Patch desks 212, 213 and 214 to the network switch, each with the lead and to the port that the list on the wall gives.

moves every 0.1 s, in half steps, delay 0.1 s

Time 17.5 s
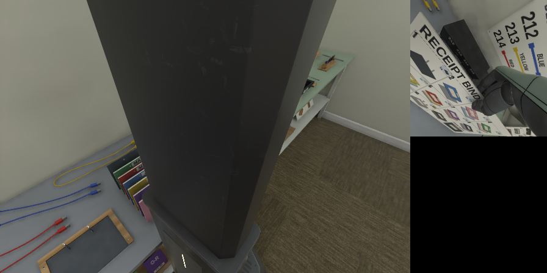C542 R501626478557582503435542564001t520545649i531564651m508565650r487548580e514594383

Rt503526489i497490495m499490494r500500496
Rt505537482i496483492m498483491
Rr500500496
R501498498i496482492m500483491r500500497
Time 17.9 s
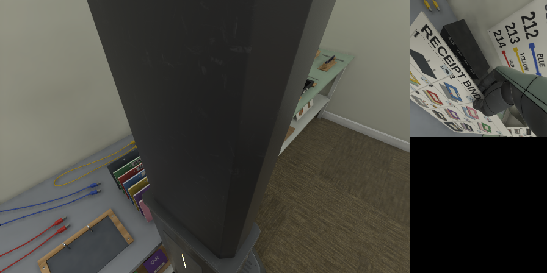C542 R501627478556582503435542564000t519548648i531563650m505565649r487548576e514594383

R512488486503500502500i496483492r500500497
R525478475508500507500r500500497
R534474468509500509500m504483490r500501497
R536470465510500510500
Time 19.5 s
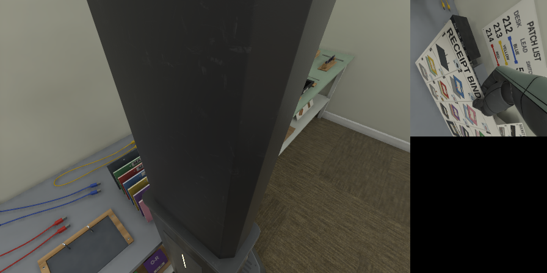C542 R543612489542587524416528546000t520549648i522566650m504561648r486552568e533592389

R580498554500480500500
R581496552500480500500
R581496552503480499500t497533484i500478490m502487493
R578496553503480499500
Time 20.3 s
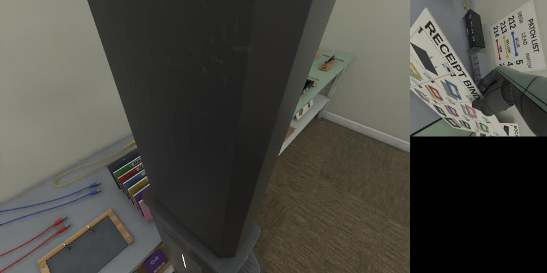C542 R578612512533588536406527519000t521547648i535562649m509563649r486552568e554570412

R546496533501488498500i491486493m496488493
R541506530501490498500i492488494m497485491
R529528521500492500500t500535483m501481489
R512540511499496497500t501534483i495485493m500482490
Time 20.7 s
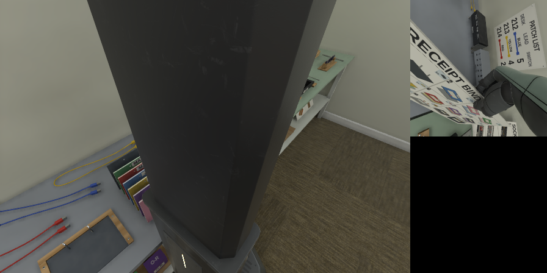C542 R588613519529587539404527510000t516548648i532562649m506565649r486552568e563556420

R490536506501498494500
R471528502500500491500
R463520500500500488500t503534483m503481489
R459518500500500488500
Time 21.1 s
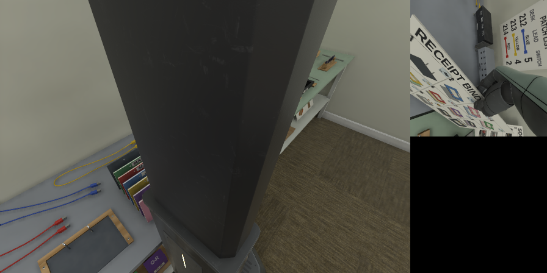C542 R585621521533586539406532509000t515548648i529563649m503564649r486552568e562554422

R462518502500500488500
R464518503500500488500i497483492m500483491
R467516502499500490500
R474512501499500493500m498485492
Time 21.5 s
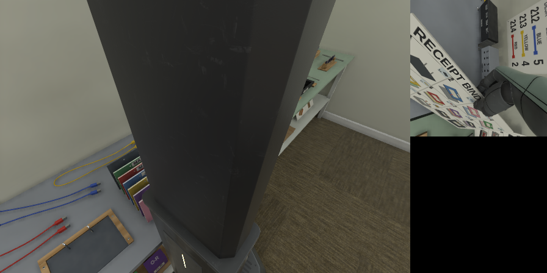C542 R577625521540583539409540509000t517548648i531562649m510564649r486552568e554560420

R487506502m495487494
Rt503534484m496486493
R501498498m499483491
hold
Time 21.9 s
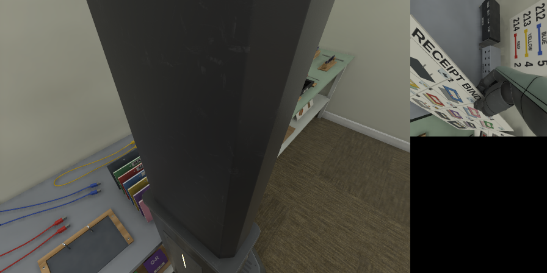C542 R575627522542582539410542509000t516548648i531562649m507565649r486552568e552562420

hold
Rt502520492i497491496m498490495
Rt500502500i500499500m499499500
Rt499500500i500501500m499500500
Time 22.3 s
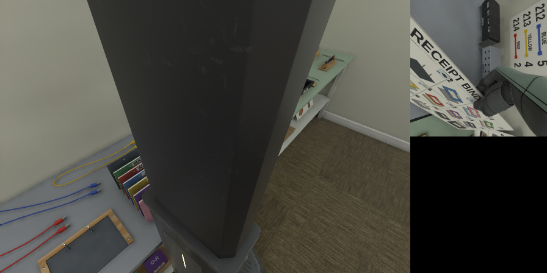C542 R575627522542582539410542509000t516548648i531562649m509565649r486552568e552562420

Rt500500499m499501500
Rt500500499i500501499
Rt500500499m499501499
Rt500496500i500504500m500504500
Rt502492500i500510500m500509499r500498505
Rt502489501i499513501m500512500r500499506
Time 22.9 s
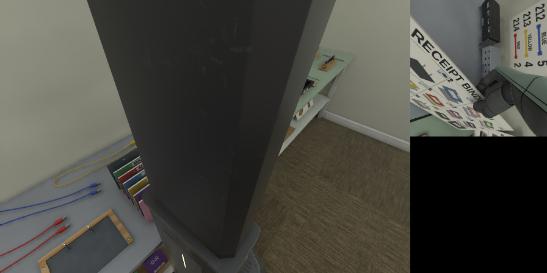C542 R575627522542582539410542509003t516545648i532566649m508568649r486552568e551562420

Rt502489501i499513501m500512501r500499506
Rt502489501i499511501m500510501r501499506
Rt501492500i500508500r501499505
Rt501495500r500498504
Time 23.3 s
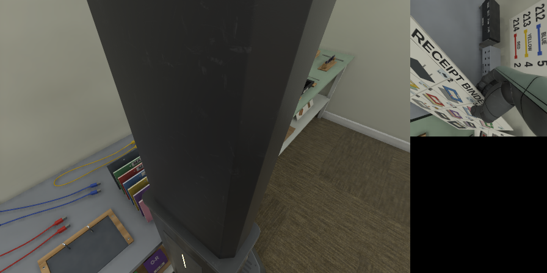C542 R575626522542582538410542509031t518532649i531581650m508583650r486550575e552562420

R500500500
hold
Rr500500501
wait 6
R497492498499498502500
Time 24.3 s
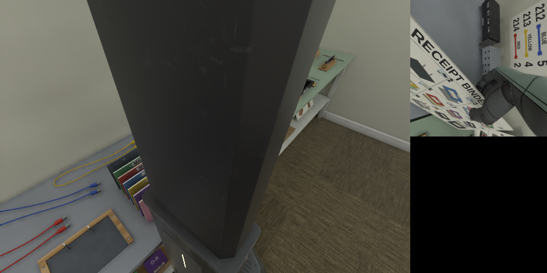C542 R575626522542582538410542509040t519527649i531586650m508586650r486548580e552562420

R489478499500494504500
R483464497501492510500
R477454496501490514500
R466452495499490513500
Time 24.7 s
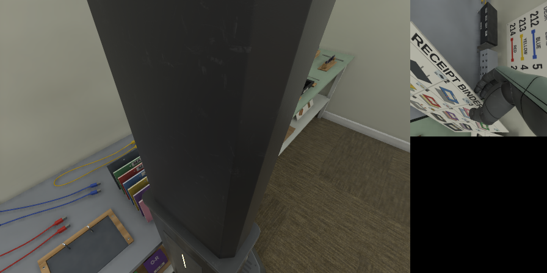C542 R572622521537584540408538505040t519527649i531586650m508586650r486548580e552562420

R449456492500492509500
R434466491499496506500
R425474490
R430480490
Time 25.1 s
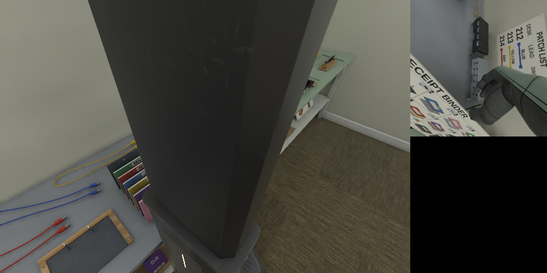C542 R561612520528586542405531500040t519527649i531586650m508586650r486548580e549564419

R449486492
R471494495
R488498498
hold
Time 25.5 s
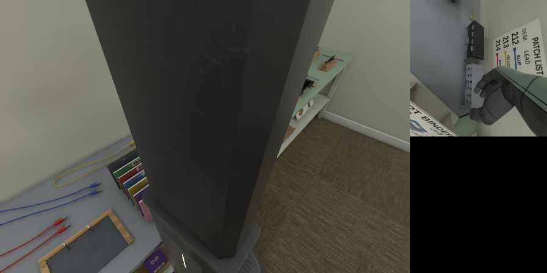C542 R549609518528586542405531500040t519527649i531586650m508586650r486548580e543568417

hold
hold
hold
Rt500499500i499501500
Rt500492501i498510502m500492496
